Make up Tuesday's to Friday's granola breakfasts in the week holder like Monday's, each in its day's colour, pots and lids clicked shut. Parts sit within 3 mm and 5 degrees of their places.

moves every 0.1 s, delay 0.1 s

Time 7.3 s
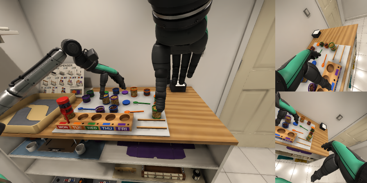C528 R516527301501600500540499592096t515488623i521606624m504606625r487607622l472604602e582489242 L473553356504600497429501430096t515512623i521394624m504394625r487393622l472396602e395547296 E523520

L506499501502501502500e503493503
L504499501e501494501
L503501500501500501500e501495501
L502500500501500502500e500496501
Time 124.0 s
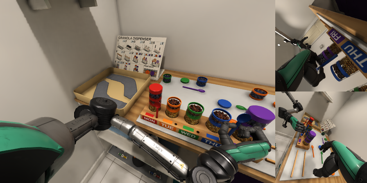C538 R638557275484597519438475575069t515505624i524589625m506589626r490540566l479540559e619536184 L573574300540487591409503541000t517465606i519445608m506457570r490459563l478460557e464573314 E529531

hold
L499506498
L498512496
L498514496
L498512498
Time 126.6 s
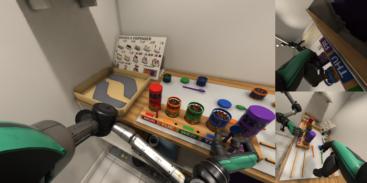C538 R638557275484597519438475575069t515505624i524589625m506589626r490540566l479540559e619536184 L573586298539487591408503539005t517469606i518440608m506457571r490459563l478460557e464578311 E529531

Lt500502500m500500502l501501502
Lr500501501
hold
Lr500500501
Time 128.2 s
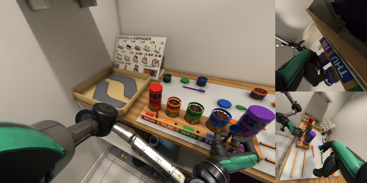C538 R638557275484597519438475575069t515505624i524589625m506589626r490540566l479540559e619536184 L573586298539487591408503539002t518467607i519443608m506457574r490460566l479461559e464578311 E529531

Lt500497500i500505500
Lt500499500i500501500
Lt500500498i500502498m500500499r500500499l500500499
Lm500500498r500500498l500500498
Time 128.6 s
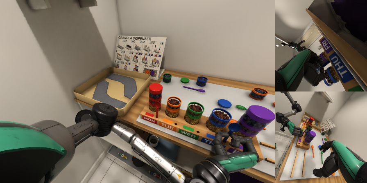C538 R638557275484597519438475575069t515505624i524589625m506589626r490540566l479540559e619536184 L573586298539487591408503539000t518465607i519446609m506457574r490460566l479461559e464578311 E529531

Lt500498498i501503498r500500497
Lm500500498
hold
hold
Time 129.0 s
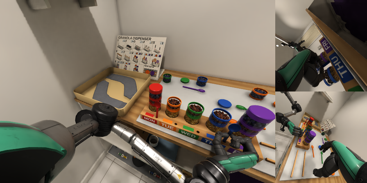C538 R638557275484597519438475575069t515505624i524589625m506589626r490540566l479540559e619536184 L573586298539487591408503539000t518466606i519447608m506457571r490460563l479461558e464578311 E529531

L500499500500497500500
L500499499500495500500
L501500498501494501500
L501500498501493501500
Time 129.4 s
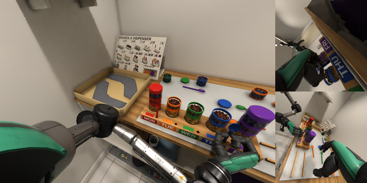C538 R638557275484597519438475575069t515505624i524589625m506589626r490540566l479540559e619536184 L573586298535487593407503536000t518465606i519447608m506457571r490460563l479461557e465579310 E529531

L500500499501492500500
L500500499500493500500
L500500499500494500500t500498499m500500499r500499499l500499499
L501499499500495500500
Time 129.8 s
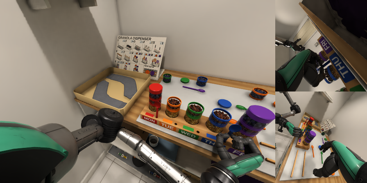C538 R638557275484597519438475575069t515505624i524589625m506589626r490540566l479540559e619536184 L572586298525486596403502525000t518465606i519447608m506457571r490460563l479461557e470582306 E529531

hold
hold
hold
Li500502500
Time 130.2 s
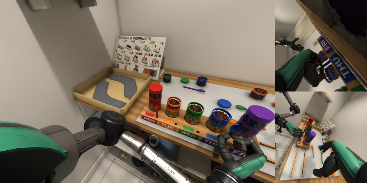C538 R638557275484597519438475575069t515505624i524589625m506589626r490540566l479540559e619536184 L573586298522486597402502522000t518466606i519447608m507457570r490459563l478460557e471583306 E529531

Lt500499500i500501500
Lt500501500i500499500
Lt500502500i500498499
Lt500503500i500497500
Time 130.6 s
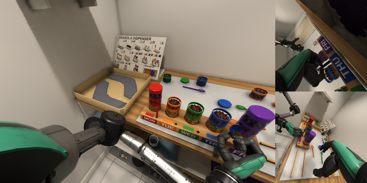C538 R638557275484597519438475575069t515505624i524589625m506589626r490540566l479540559e619536184 L573586298522486597402502522000t518466606i519446608m507457570r490459563l478460557e471583306 E529531

Lt500506500i499491500m500500502r500500501l500500501
Lt499510500i498487500m500500503r500500502
Lt499507500m500500503l500501502
Lt500502500m500500502r500500502l501501502
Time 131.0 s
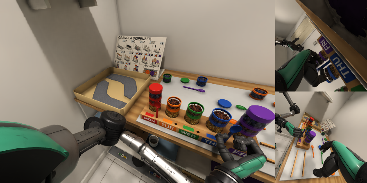C538 R638557275484597519438475575069t515505624i524589625m506589626r490540566l479540559e619536184 L573586298522486597402502522013t517474606i518435608m507457572r490459564l478460557e471583306 E529531

Lt500499500
Lm500500501r500501501
hold
hold
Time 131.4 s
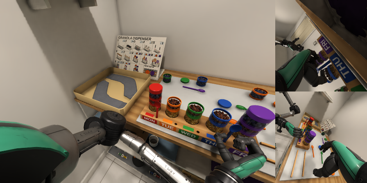C538 R638557275484597519438475575069t515505624i524589625m506589626r490540566l479540559e619536184 L573586298522486597402502522015t517475606i517432608m506457574r490459565l479461559e471583306 E529531

hold
hold
hold
Lt500495500i500505500
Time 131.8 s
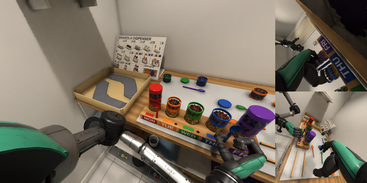C538 R638557275484597519438475575069t515505624i524589625m506589626r490540566l479540559e619536184 L573586298522486597402502522015t517475606i517432608m506457574r490460566l479461559e471583306 E529531

hold
Li500505500
Li501505500
Lt500499500i500505500
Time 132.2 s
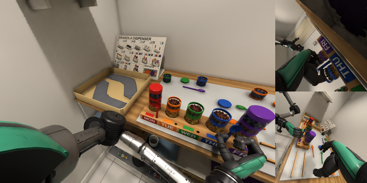C538 R638557275484597519438475575069t515505624i524589625m506589626r490540566l479540559e619536184 L573586298522486597402502522008t517470606i518437608m507457574r490460566l479461559e471583306 E529531

Lt500498500i500505500
Lt500497500i500505500
Lt501496500i501505500
Lt501496500i501505500
